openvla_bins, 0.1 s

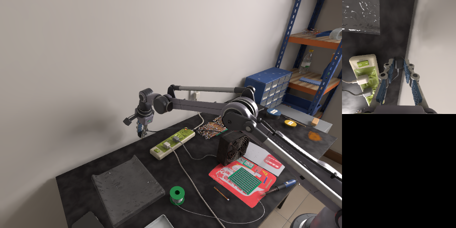R -145 88 897, -20 69 70, -64 -63 44, 25. Camera 658, 0 -84 -54

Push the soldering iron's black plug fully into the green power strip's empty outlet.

139 118 117 128 150 142 1
